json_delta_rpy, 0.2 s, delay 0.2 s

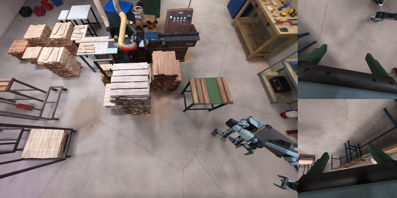R 464 -195 347, 62 -1 -79, -1 100 -1, 110. L 432 332 247, 0 0 -100, -100 0 0, 110. Base. Camera 1087 -1138 1797, -22 -26 -94, -68 73 -4

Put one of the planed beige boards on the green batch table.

{"base": {"forward": 55.1, "left": -8.9, "turn_left": -3.2}}
